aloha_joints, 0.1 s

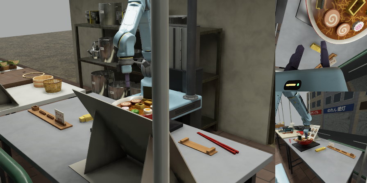R joints -25 16 5 112 -9 53 53, 449 232 166, 8 13 -99, 65 75 15, 48. Torso joints 450. Base. Camera 1310 1266 540, -64 -71 -29, -74 67 -3
[-0.434, 0.274, 0.085, 1.949, -0.162, 0.919, 0.928, 0.66, 0.450, 0.000, 0.000, 0.000]

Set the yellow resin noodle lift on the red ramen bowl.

[-0.433, 0.317, 0.044, 2.038, -0.291, 0.708, 0.870, 0.66, 0.450, 0.000, 0.000, 0.000]
